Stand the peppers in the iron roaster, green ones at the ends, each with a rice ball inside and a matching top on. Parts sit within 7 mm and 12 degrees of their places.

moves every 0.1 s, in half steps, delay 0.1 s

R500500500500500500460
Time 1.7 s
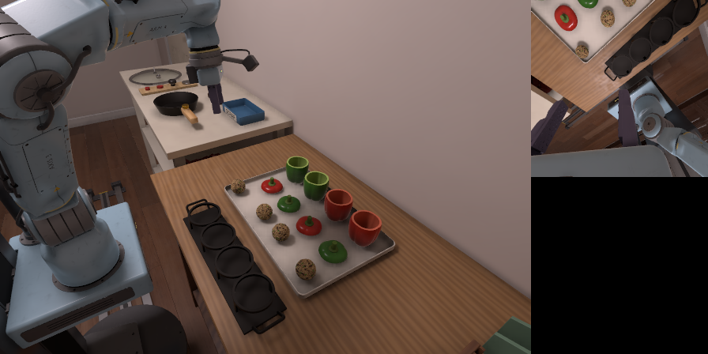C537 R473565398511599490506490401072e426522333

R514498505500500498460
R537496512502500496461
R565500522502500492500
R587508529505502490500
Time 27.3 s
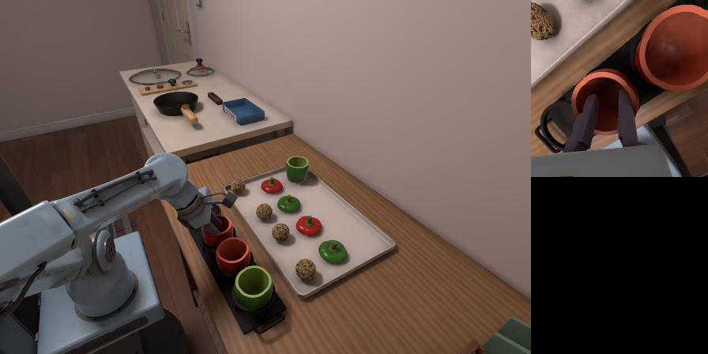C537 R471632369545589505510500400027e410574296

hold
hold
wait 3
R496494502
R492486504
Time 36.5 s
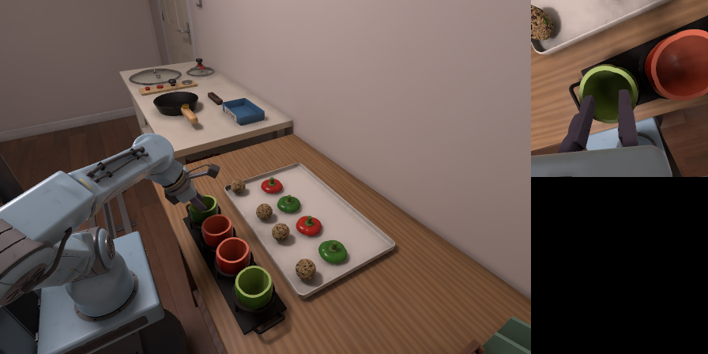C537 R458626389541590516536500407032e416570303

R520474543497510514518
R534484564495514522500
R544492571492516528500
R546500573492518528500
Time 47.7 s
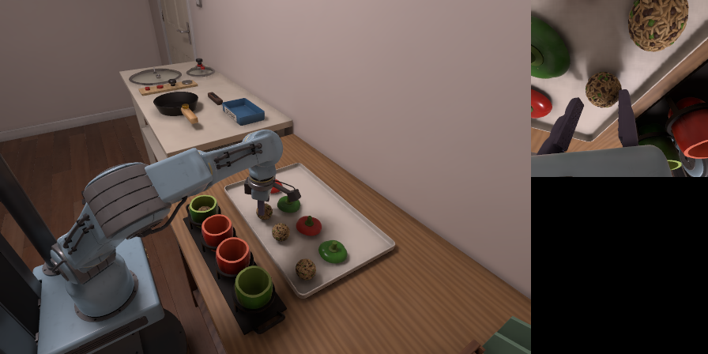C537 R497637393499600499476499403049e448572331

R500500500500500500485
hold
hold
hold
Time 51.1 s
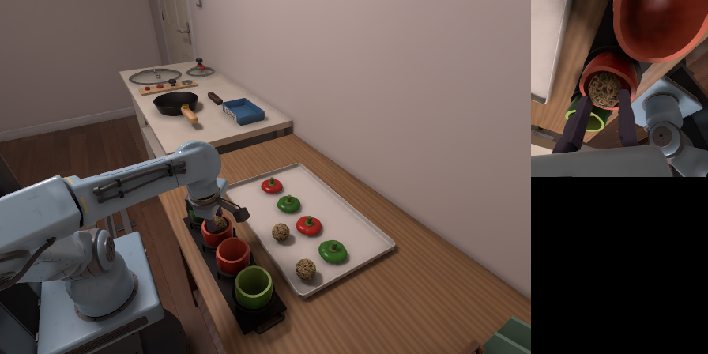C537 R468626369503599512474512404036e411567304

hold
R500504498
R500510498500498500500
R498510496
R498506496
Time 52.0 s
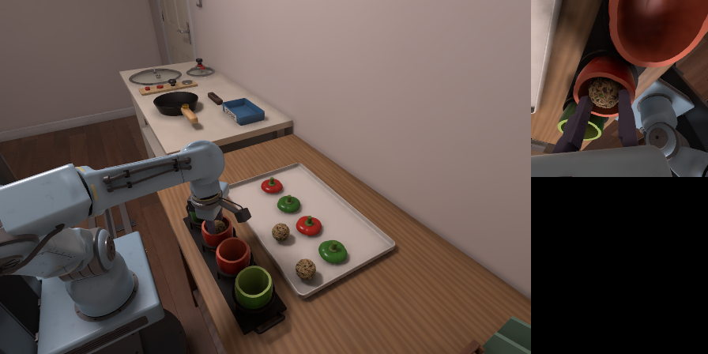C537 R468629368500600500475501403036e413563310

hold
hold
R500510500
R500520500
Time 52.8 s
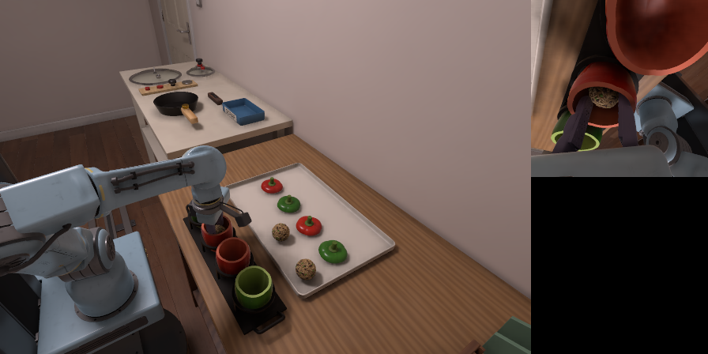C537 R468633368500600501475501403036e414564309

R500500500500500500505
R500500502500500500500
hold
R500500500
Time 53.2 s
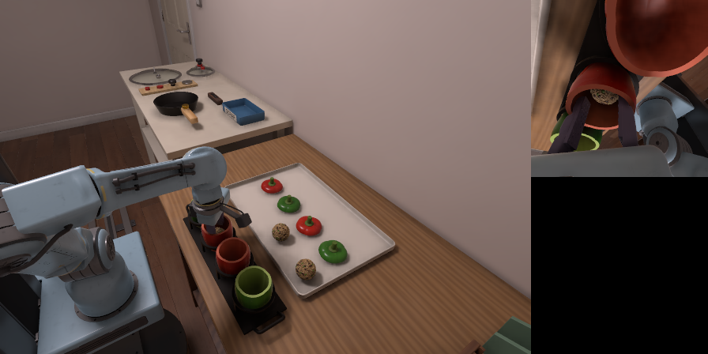C537 R468633368500600500475500403040e415564309

hold
R500500500500500500493
hold
hold
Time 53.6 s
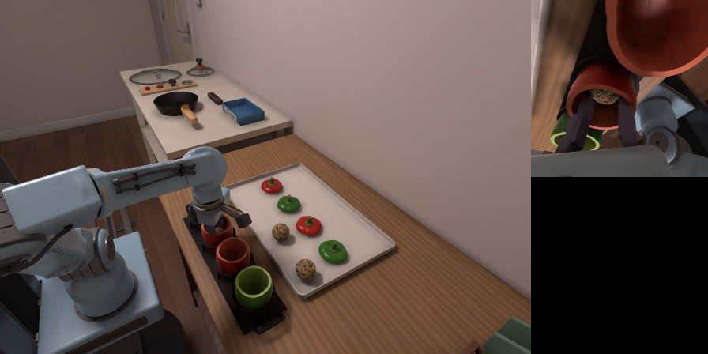C537 R468633368500600501475500403033e415564309

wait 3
R500490502500500500503
R500476502
R500462502
R504454502
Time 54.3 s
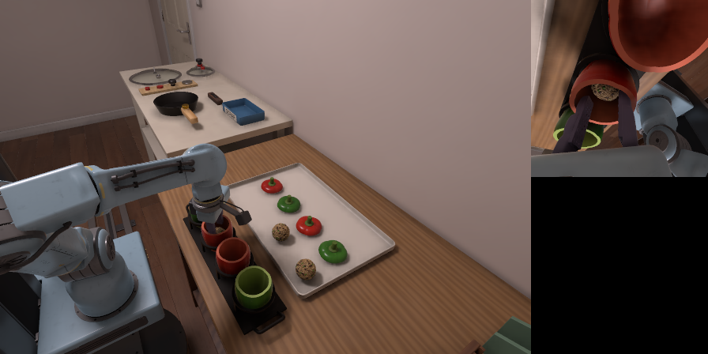C537 R468630369500600501475500403036e413563310

R516456503500502500500
R532466504500504500513
R558480507500506500500
R582494511498510500500
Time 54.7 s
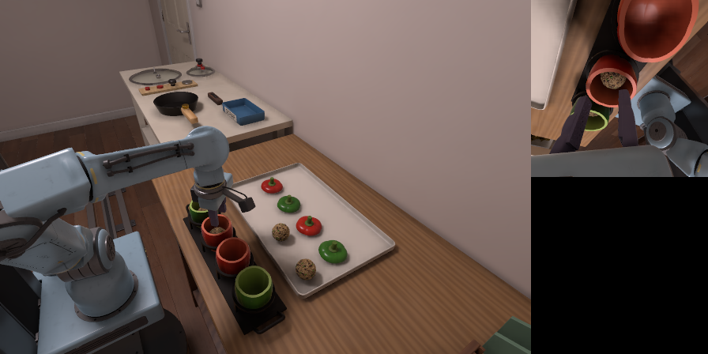C537 R473621369500600501473501404048e416561314

R592506511498512500500
R594514511500512500500
R594522511500512500500e581532521
R590530511500510498500
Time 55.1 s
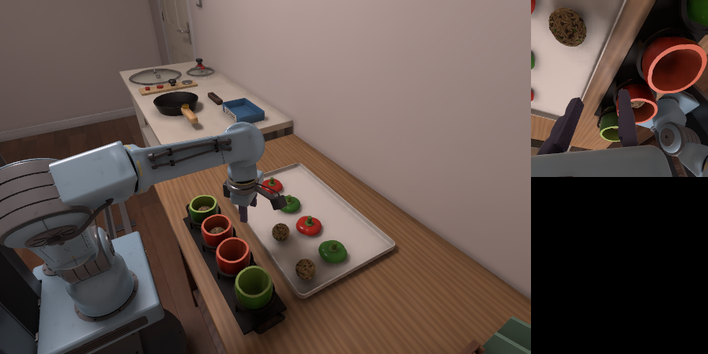C537 R492623371499600500465500406049e432565321

R576536508500508498500
R554536505500506498500
R528534504
R510532501
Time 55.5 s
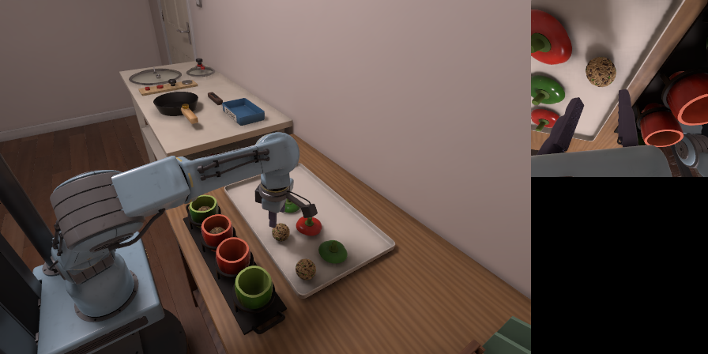C537 R507630373500600500459500409049e443571324

R500520500
hold
hold
hold
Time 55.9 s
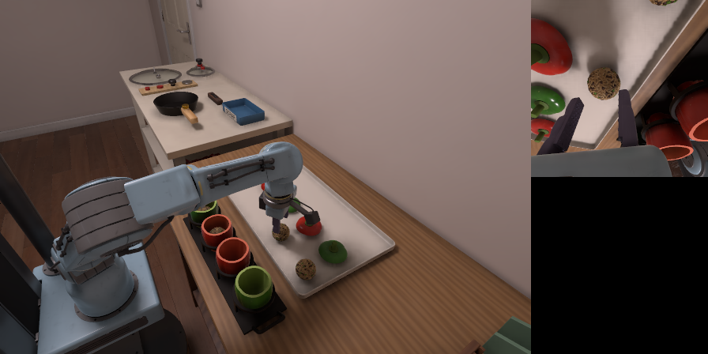C537 R507633373500600500459500409049e444572323

R500508500
R502516500
R502518500
R500516502
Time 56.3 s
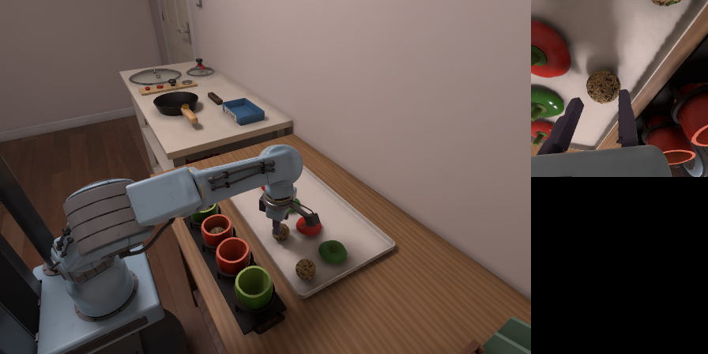C537 R507636373500600500460500409049e444573323

R500510502
R502504504
hold
hold
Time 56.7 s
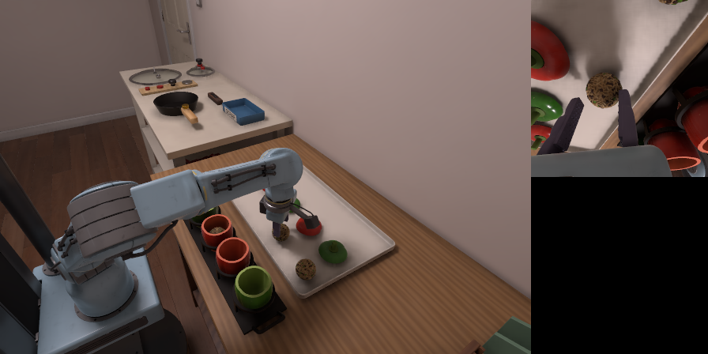C537 R507637374500600500459500409049e445574323

R500500500500500500485
hold
hold
hold
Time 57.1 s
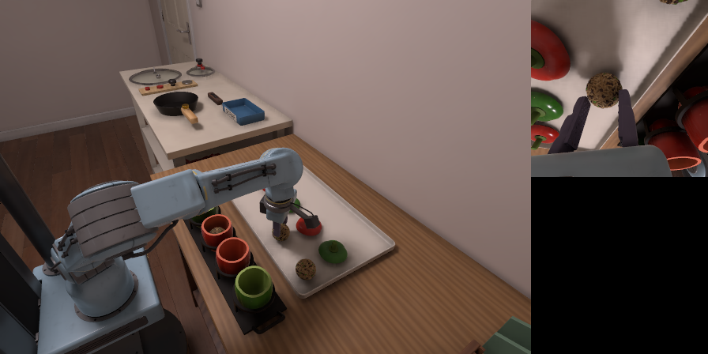C537 R508637374500600500459500409039e445574323

R500500500500500500492
hold
hold
hold
R500488500e500500500
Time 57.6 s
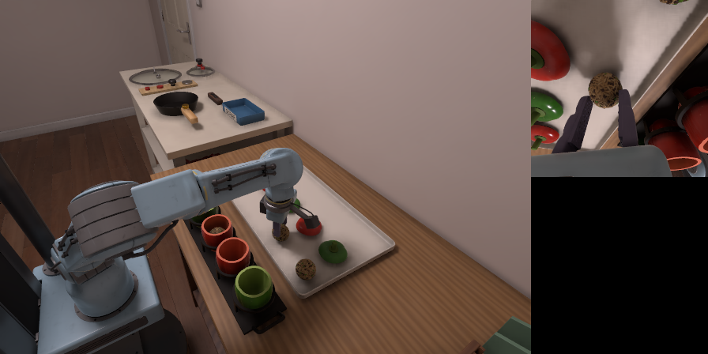C537 R508637374500600500459500409036e445574323

R500474502500500500506e496494504
R500462500e491486510
R498454498e485482511
R485452487e472478498
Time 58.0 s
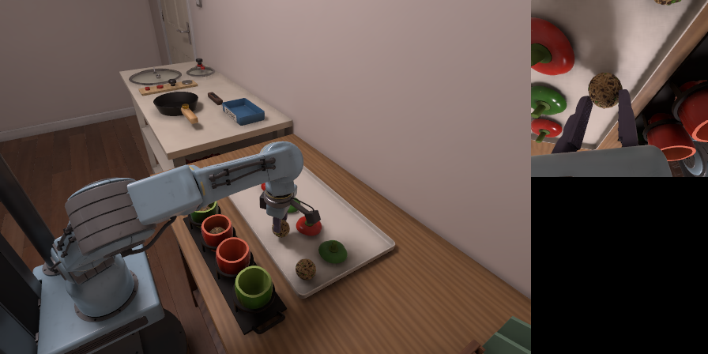C537 R508631374500600500459500409037e443571324

R469452474502502500500
R452456459506504498500
R441458451508504496500
R433462444508504496500
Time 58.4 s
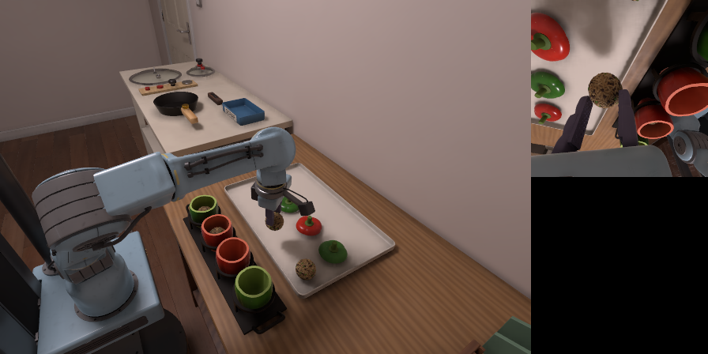C537 R500621367502600503458503409037e429565319

R433468444508504498500e412486457
R433476442506504498500e412494455
R435488444506502498500
R448506457506502498500
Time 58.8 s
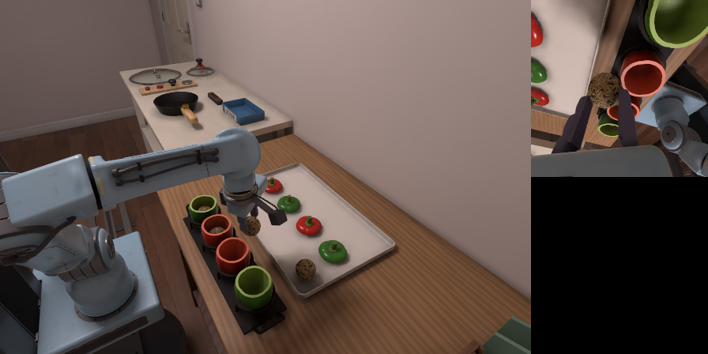C537 R485615355504600508456509411037e410563309

R468522470
R485538487
R496548496
R500542498
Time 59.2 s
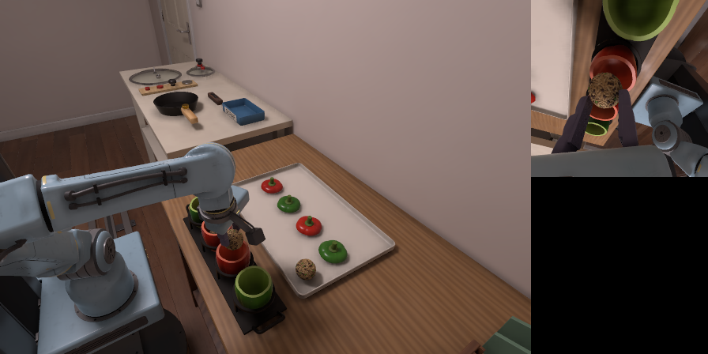C537 R479621350505599510455511411037e406565304

R500528500
R500514500
hold
hold
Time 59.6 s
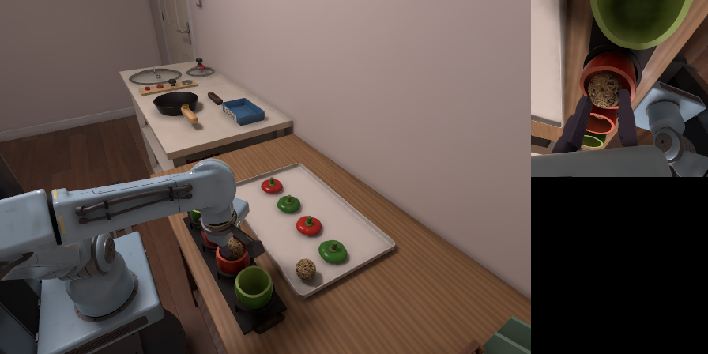C537 R479626350505599510455511411037e407567303

hold
R500506500502500498500
R500512500
R498510496
R498506496
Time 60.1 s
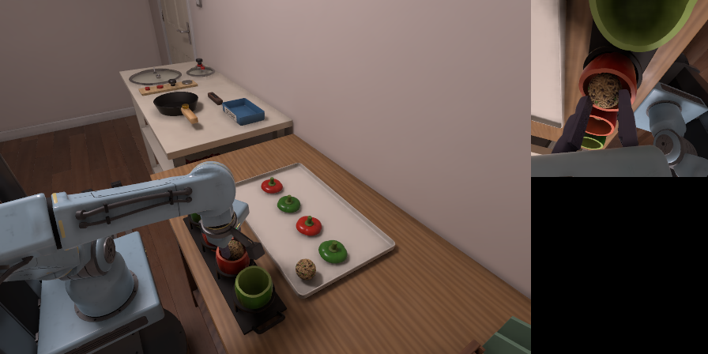C537 R479628350506599511455513412037e407567302

R498504496490500505500
R500506500479500511500
R500504502481500509500
hold
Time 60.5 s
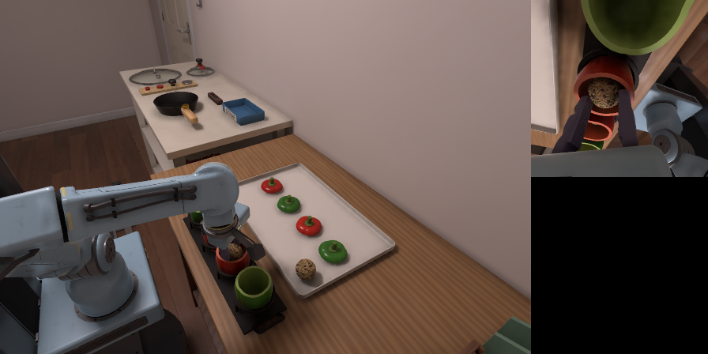C537 R479629349501600502455502411037e410564308

hold
hold
R500508500
R500518502
R500520502
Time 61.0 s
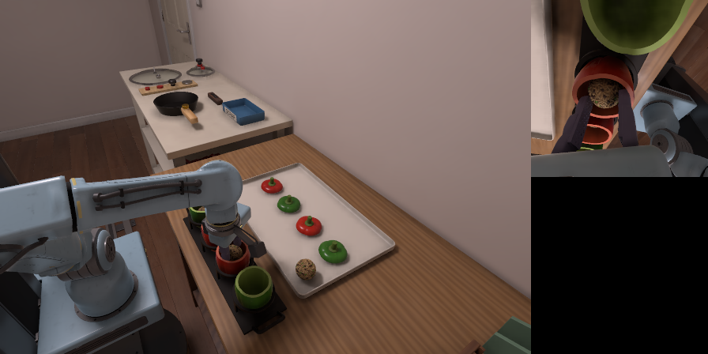C537 R479630349500600501455501411037e410564307

R500516500
hold
R500504500500500500510
R500502500500500500505
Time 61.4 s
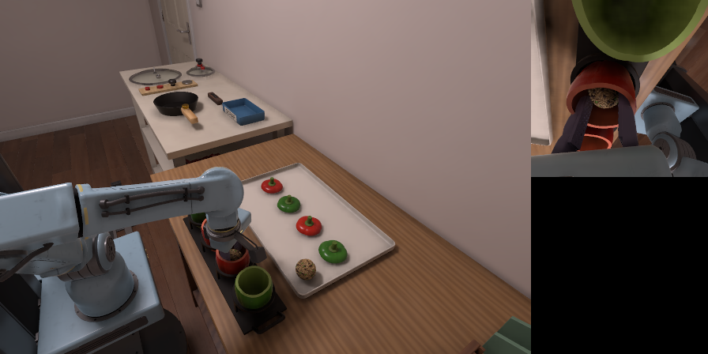C537 R479633349500600501455501411037e411565307

hold
hold
R500500500500500500493
hold
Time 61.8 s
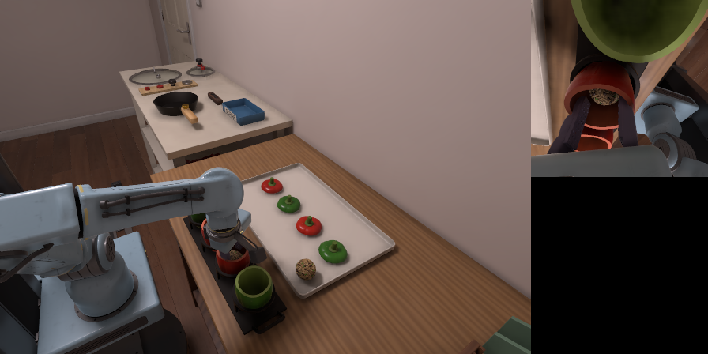C537 R479633349500600501455501411038e411565307

hold
hold
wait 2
R500490502500500500503
R502476504
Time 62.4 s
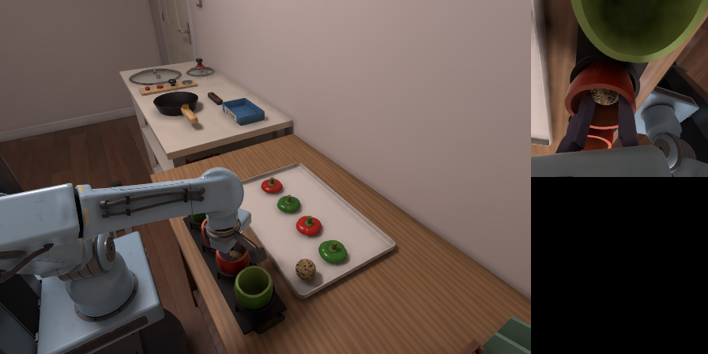C537 R479633349500600501455501411035e411565307

R502462502
R504454500
R514456499500504500500
R532466498500508500513
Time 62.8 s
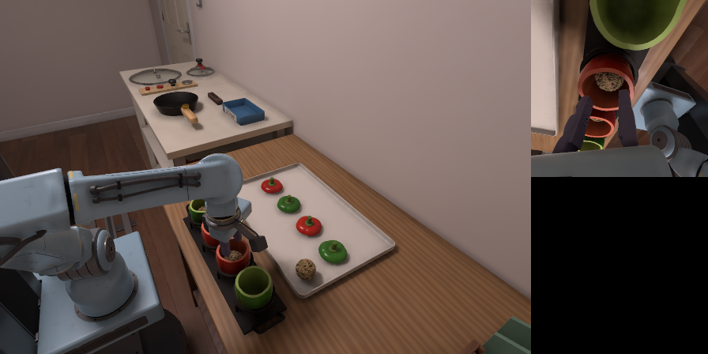C537 R480623350500600501454501411036e409562310

R560480495500514500500e547506515
R583494493500520500500e571516514
R593508491500524500500e581524517
R595516489498526500500e583530517
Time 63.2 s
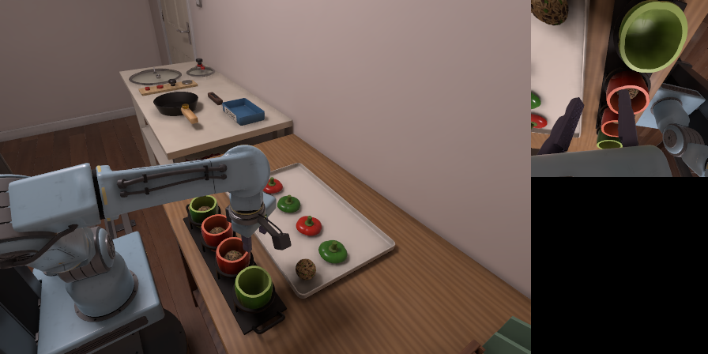C537 R496621348500600501442501419049e422565313

R595524489498524500500e583536515
R591528491500522500500e579538514
R574534494500518500500e568538510
R554536495498514500500
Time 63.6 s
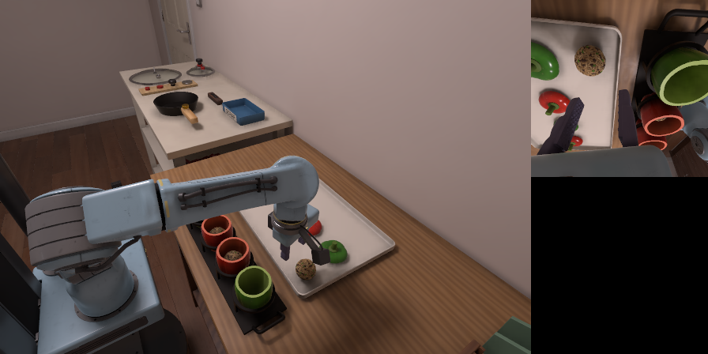C537 R515627346499600500429500429049e439573317

R528534496
R510532499
R500520500500500498500
hold
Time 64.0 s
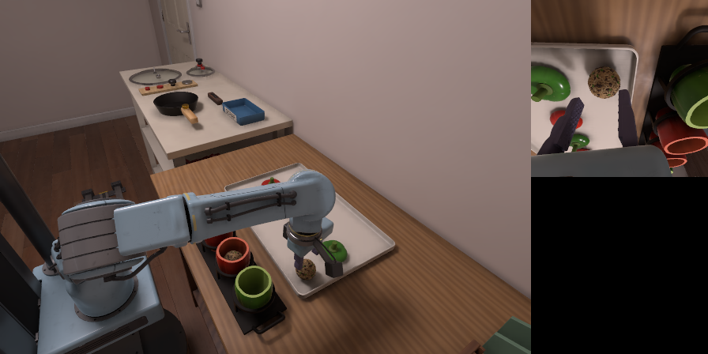C537 R518633345500600500427499431049e443576316

hold
hold
R502508500
R502516502
R502518502
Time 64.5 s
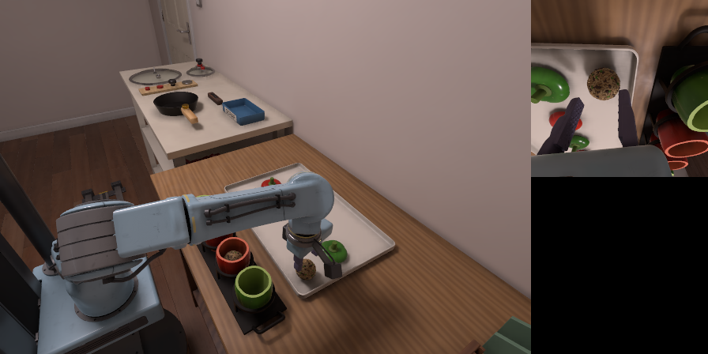C537 R519635345500600500427500431049e444577316

R500514500
R502510502
R504504502
hold
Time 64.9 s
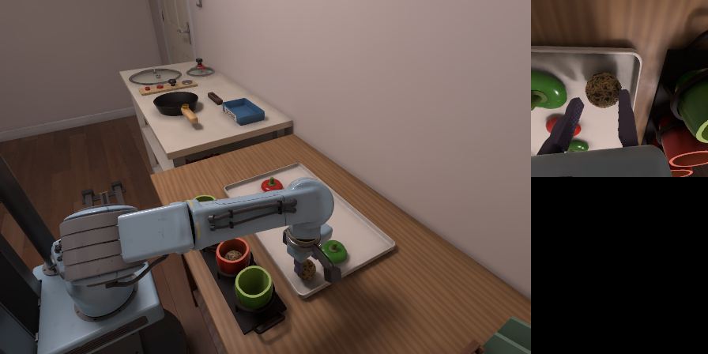C537 R519637346500600500427500431049e444578315

R500500500
R500500500500500500485
hold
hold
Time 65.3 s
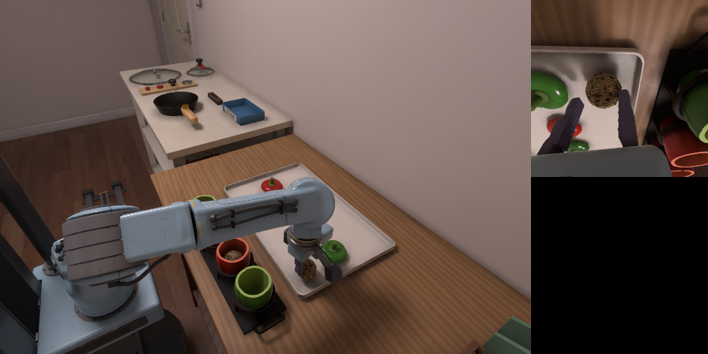C537 R519637346500600500427500431043e445578316

hold
hold
hold
R500500500500500500494
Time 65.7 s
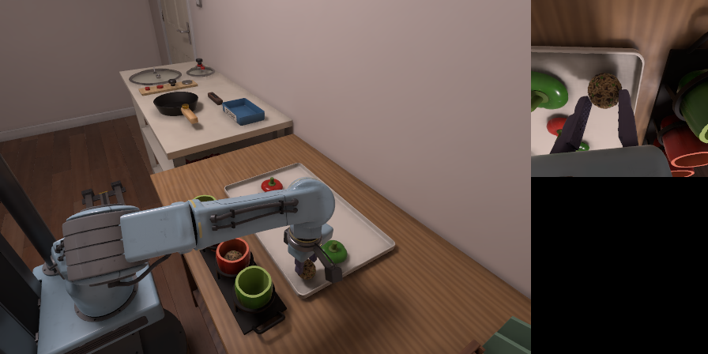C537 R519637346500600500427500431038e445578316

hold
hold
R500488500
R500474500
